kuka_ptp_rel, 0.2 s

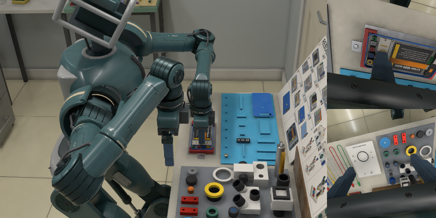R joints 150 75 -109 126 -53 112 -124, 270 -306 327, 0 0 -100, -1 100 0, 110. L joints 75 33 -92 124 -107 88 -89, 322 82 35, 0 0 -100, 0 100 0, 0. Torso joints 335. Base. Camera 397 -1193 1061, -13 81 -57, 99 11 -6

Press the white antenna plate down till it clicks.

L: PTP_REL {A1 -0.42, A2 -0.04, A3 -0.38, A4 -0.28, A5 -0.62, A6 -0.37, A7 -0.13}
